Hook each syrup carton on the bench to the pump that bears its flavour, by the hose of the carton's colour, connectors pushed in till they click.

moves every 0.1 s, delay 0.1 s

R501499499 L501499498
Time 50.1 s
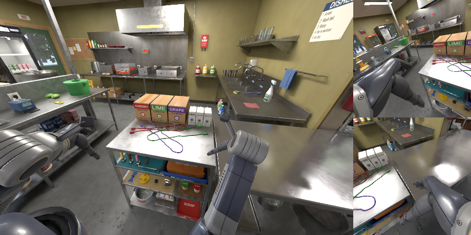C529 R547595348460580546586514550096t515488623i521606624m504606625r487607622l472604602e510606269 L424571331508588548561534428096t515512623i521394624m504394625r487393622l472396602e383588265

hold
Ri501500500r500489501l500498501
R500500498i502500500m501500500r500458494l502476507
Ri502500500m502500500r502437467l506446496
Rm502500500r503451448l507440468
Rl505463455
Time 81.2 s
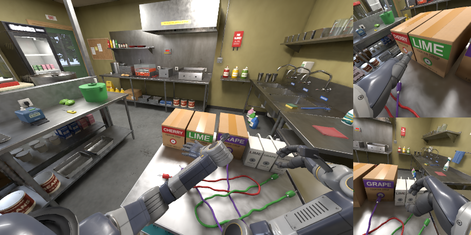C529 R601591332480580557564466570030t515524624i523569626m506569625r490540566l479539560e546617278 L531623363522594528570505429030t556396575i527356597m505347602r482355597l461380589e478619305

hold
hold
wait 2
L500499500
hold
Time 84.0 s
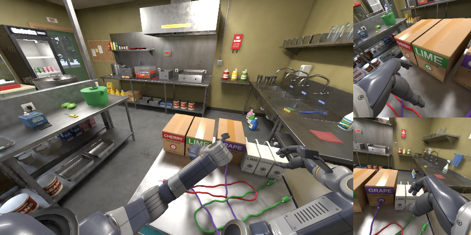C529 R601591332480580556564467570030t515524624i523569626m506569625r490540566l479539560e545617278 L531624364521594528570505429096t515512623i524394624m506394626r490459566l479461560e477619305

hold
hold
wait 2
B500499499
B500493495
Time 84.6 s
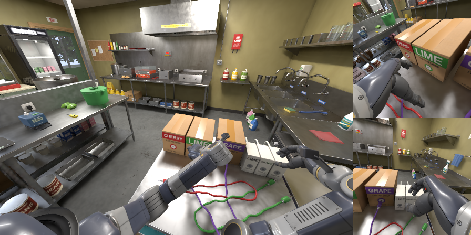C529 R601591332480580557564467570030t515524624i523569626m506569625r490540566l479539560e545617278 L531624364521594528570505429096t515512623i524394624m506394626r490459566l479461560e478619305

L500499499 B500481486
B499468477
B498457468
B497448462
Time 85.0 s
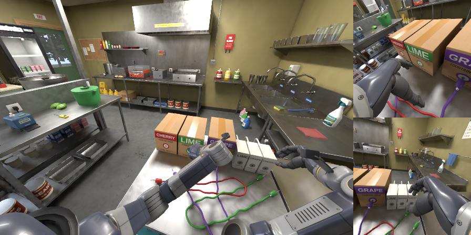C529 R602591332480580556564467570030t515524624i523569626m506569625r490540566l479539560e547616277 L532624363522594527570504429096t515512623i524394624m506394626r490459566l479461560e480619304

B497443458
B497442458
B497445459
B497449461
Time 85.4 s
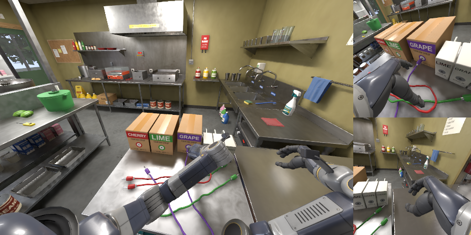C528 R599591334479579557564467569030t515524624i523569626m506569625r490540566l479539560e540618283 L529622366520594529570507429096t515512623i524394624m506394626r490459566l479461560e472620311

B496450463
L486513521498499499500 B495462480
B498484493
B500499498
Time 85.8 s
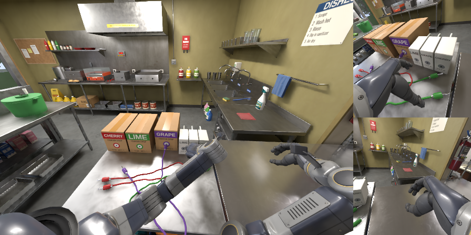C529 R598592334480581555563468570030t515524624i523569626m506569625r490540566l479539560e542617275 L528625365521594527571504429096t515512623i524394624m506394626r490459566l479461560e474619303

hold
hold
hold
hold
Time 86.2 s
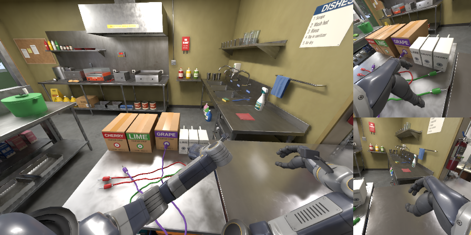C529 R601591332480580557564467569030t515524624i523569626m506569625r490540566l479539560e546617279 L531623364521594528570506429096t515512623i524394624m506394626r490459566l479461560e478619306

hold
hold
hold
R498498497
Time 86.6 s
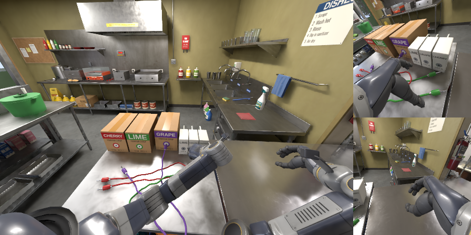C529 R601591332480580557564467569030t515524624i523569626m506569625r490540566l479539560e545616278 L531623364521594528570505429096t515512623i524394624m506394626r490459566l479461560e477619305

hold
hold
hold
hold
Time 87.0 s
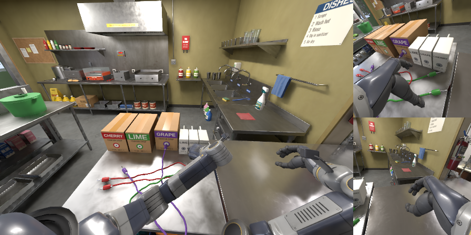C529 R601591332480580556564467570030t515524624i523569626m506569625r490540566l479539560e545616277 L531624364521594528570505429096t515512623i524394624m506394626r490459566l479461560e477619305

hold
hold
hold
hold
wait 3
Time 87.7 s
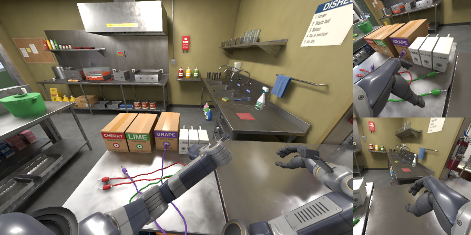C529 R601591332480580557564467570030t515524624i523569626m506569625r490540566l479539560e545616278 L531623364521594528570505429096t515512623i524394624m506394626r490459566l479461560e477619305

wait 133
L500503502500501500500t500490501i500509501m500506499
L500507506t500484501i500515501m500512499
L500511510500502500500t500485501i500513501m500512500
L500514512500502500500t499488500i500511500m500513501
L500516512500502500500t499486500i500511500m500513500
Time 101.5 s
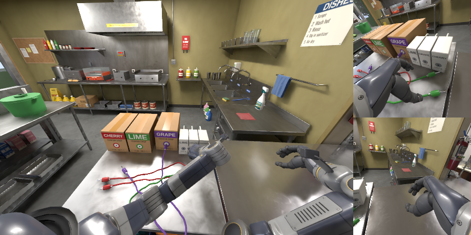C529 R601591332480580557564467570030t515524624i523569626m506569625r490540566l479539560e545616278 L531627367522594527568505427074t515496624i524409626m506406625r490459566l479461560e476620305

L500516512500503500500t500486500i500510500m500512500
L500515512500503500500t500488500i500511500m500512500
L500515513500502500500t500490500i500512500m500512500
L500516512500502499500t500500499i500504500m500505500
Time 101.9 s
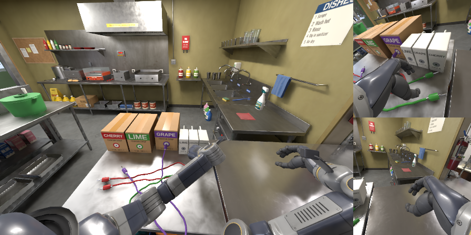C529 R601591332480580557564467570030t515524624i523569626m506569625r490540566l479539560e545616278 L532635373522594526566505425043t515481624i524423626m506422625r490459566l479461560e475621305

L500516512500503499500t501488497i499507498m500506498r500500498l500499499
L500514511t500499500i500503500m500503500r500500499
L500512509501502500500t500499501m500504500
L500509507t500495500i500503500m500503500
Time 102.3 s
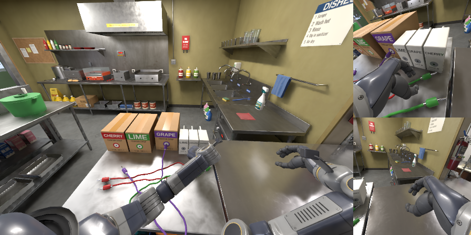C529 R601591332480580557564467570030t515524624i523569626m506569625r490540566l479539560e545616278 L532642379524594525563505423030t515474623i523431625m506429625r490459565l479460559e474621304

L499507505500501500500t502475492i499513496m500512496r500500498l500500498
Lt500495499i500503499m500502499r500500501l500501500
L499500500t499509502i501496501m500497501
Li501492502m500494503
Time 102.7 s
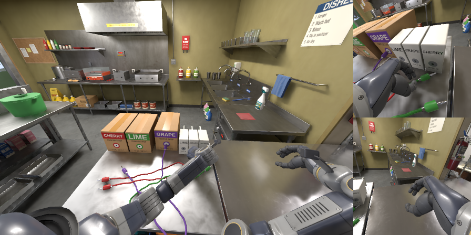C529 R601591332480580557564467570030t515524624i523569626m506569625r490540566l479539560e545616278 L532645381524594525562505422012t516463621i523437624m506436623r490460565l478461558e473621304

Li500496501l501500501
hold
hold
L503506507
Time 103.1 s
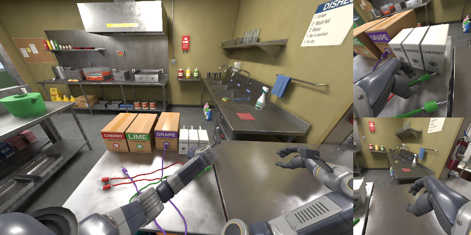C529 R601591332480580557564467570030t515524624i523569626m506569625r490540566l479539560e545616278 L532645381524594525562505422029t514475624i524431625m506431626r490459566l479461560e473621304

L507514515
L509520517501501500500
L508523514
L504518508
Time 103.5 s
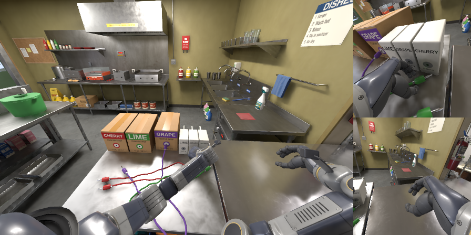C529 R601591332480580557564467570030t515524624i523569626m506569625r490540566l479539560e545616277 L535653388524594525561505421029t514475624i524431625m506431626r490459566l479461560e477618306

L501510502
L500504499
hold
Lt501500500
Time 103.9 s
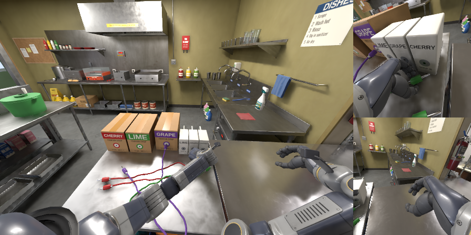C529 R601591332480580557564467570030t515524624i523569626m506569625r490540566l479539560e545617278 L536655389524594526561506421029t515475624i524431625m506431625r490459566l479461560e478618306

Lt501496500i500504500m500504500
Lt500495500i500505500m500505500
L499503498i500505500
Lt500496500i500505500m500505500
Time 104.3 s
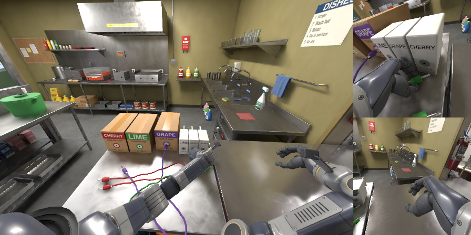C529 R601591332480580557564467570030t515524624i523569626m506569625r490540566l479539560e545617278 L536655389524594526561506421021t515471624i524436625m507434625r490459566l479461560e478618306

Lt500496500i500505500
Lt500501500i500500499m500505500
Li500499500m499504501
Lm499502501
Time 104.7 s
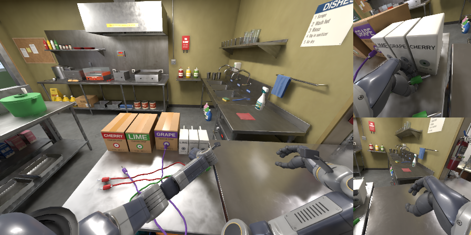C529 R601591332480580557564467570030t515524624i523569626m506569625r490540566l479539560e545616278 L536655389524594526561506421019t515471625i524437625m507438625r490459566l479461560e478618306

Lt501486497i499507499m499505498r500500498l500500499
Lt503474491i498514496m499510495r500500497l500500498
Lt504466485i497518493m499515492l501500497
Lt504469486r500500497
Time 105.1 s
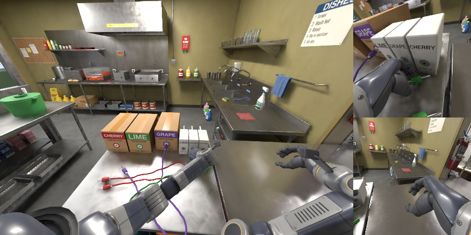C529 R601591332480580557564467570030t515524624i523569626m506569625r490540566l479539560e545616278 L536656389524594526561506421014t515467624i524438626m506439624r490460564l479461558e477618306

Li497518493r500500497l501499497
Lr500500497
Lr500500497l500500498
Lm499514494r500500497l500500498
hold
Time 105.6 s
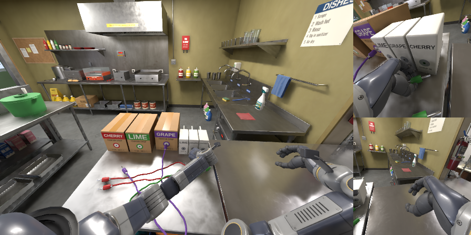C529 R601591332480580557564467570030t515524624i523569626m506569625r490540566l479539560e545616278 L536656389524594526561506421013t515467624i524438626m506439624r490460560l479460554e477618306

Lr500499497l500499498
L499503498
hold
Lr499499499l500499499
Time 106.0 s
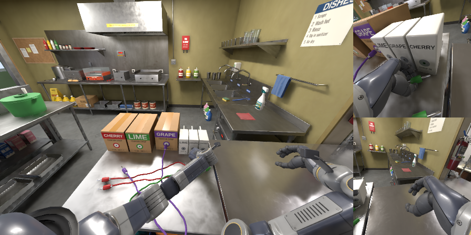C529 R601591332480580557564467570030t515524624i523569626m506569625r490540566l479539560e545616278 L536656389524593526561506421013t515467624i524438626m505440624r490458557l479459551e478618306

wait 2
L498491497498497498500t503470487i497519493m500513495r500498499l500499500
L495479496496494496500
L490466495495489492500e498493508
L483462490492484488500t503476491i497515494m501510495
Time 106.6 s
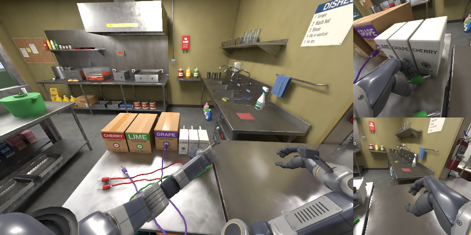C529 R601591332480580556564467570030t515524624i523569626m506569625r490540566l479539560e545616277 L535650388527593524567500425012t514467624i524439626m505440625r490457556l478458551e477617307

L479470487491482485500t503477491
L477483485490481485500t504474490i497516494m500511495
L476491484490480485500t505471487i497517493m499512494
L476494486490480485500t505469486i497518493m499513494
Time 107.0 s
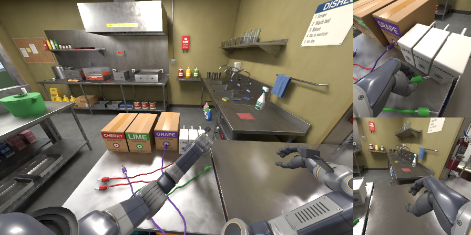C529 R601591332480580557564467570030t515524624i523569626m506569625r490540566l479539560e545616278 L527638382541589521582475448013t514467624i524439625m506440625r490457556l478458551e475618307

L476498487490480485500
L477500487490480485500
L476504488490480485500
L477506490491480485500
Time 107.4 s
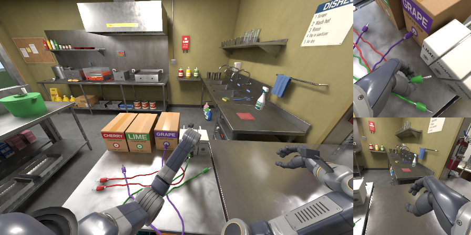C529 R601591332480580557564467570030t515524624i523569626m506569625r490540566l479539560e545616278 L517638377554581524584449481012t513467624i525439625m505440625r490457556l478458551e473622303

L480508496491482486500
L484510502492485488500
L490511508495490492500
L494509510497493495500
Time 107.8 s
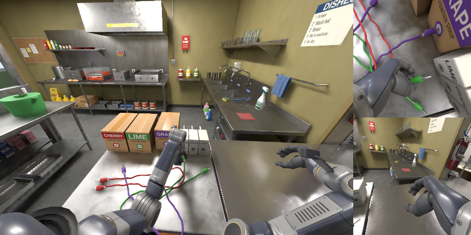C529 R601591332480580557564467570030t515524624i523569626m506569625r490540566l479539560e546616278 L509642377563572529573433509012t513467624i525439625m505440625r490457556l478458551e471624301

L497504506
Lt505470488i496516494
L500499499500500500500t504477492i497513496m500511496
hold
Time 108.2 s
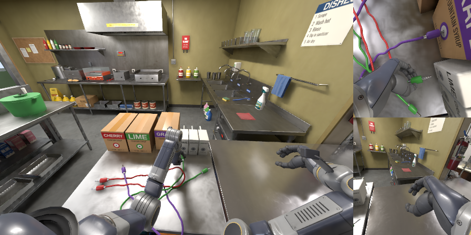C529 R601591332480580557564467570030t515524624i523569626m506569625r490540566l479539560e545616278 L508643379564571531571431513012t513466624i524439626m505440625r490457556l478458551e471624302

Lm500511495
hold
hold
L500498505498502500500
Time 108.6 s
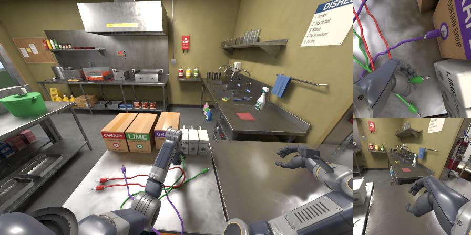C529 R601591332480580557564467570030t515524624i523569626m506569625r490540566l479539560e545616278 L509644379564571531571431513013t513467624i525439626m505440625r490457556l478458551e471624302

L501497510495503500500
L501497511494503500500
L500498510495503500500
L500498508
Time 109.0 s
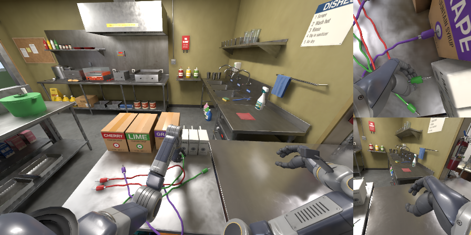C529 R601591332480580557564467570030t515524624i523569626m506569625r490540566l479539560e545616278 L509643383565573523571432515013t513467624i525439626m505440625r490457556l478458551e473618309

L500498506
L500498505
L500499504
L500499505
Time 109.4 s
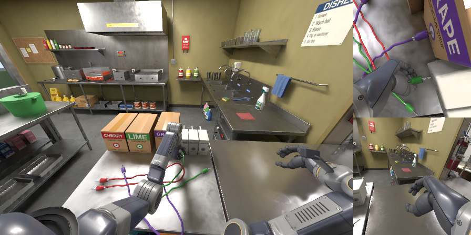C529 R601591332480580557564467570030t515524624i523569626m506569625r490540566l479539560e545616278 L509643386565573522571432515013t513467624i525439626m505440625r490457556l478458551e473615311

L500499506
L500499503t505473489i497515494m500512494
Lt504476491i497514495m500510495
hold
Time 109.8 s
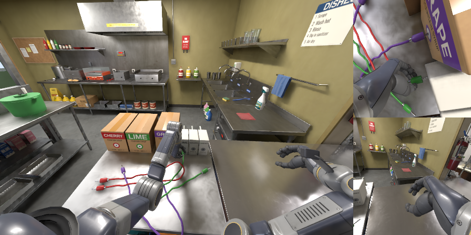C529 R601591332480580556564467570030t515524624i523569626m506569625r490540566l479539560e546616278 L509643388565573522571432515012t513467624i525439626m506440625r490457556l478458551e473614312

Lt505473489i497515494m500512494
Lt504476491i497514495m500510495
hold
L500499500t505469486i496517493m499514493
L501499505t506465483i496519492m499516492
L502498509t507462481i496521491m500517491
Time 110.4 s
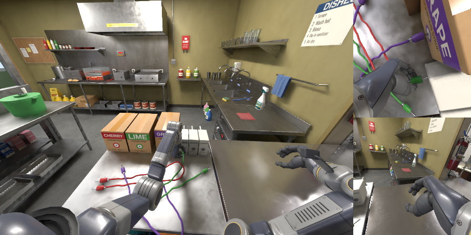C529 R601591332480580557564467570030t515524624i523569626m506569625r490540566l479539560e546616278 L510643389565573521572432516012t512466624i524439626m505439625r490457556l478458551e473613312

L502497511t509459477i496524489m500520489
L503497511t509455473i495526488m499522488
L502496512t510454471i496528487m497524487
L502495513502500500500m496526486
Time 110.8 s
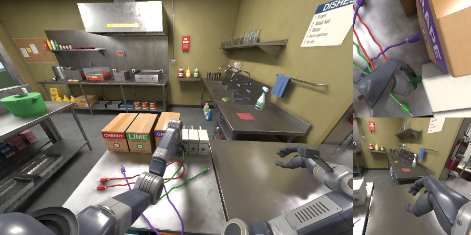C529 R601591332480580557564467570030t515524624i523569626m506569625r490540566l479539560e546616279 L510643393565574521572432516012t512465623i524439626m507438625r490457556l478458551e474609316

L503497512m497525487
L504498509t510455472
L505496507
L506495507
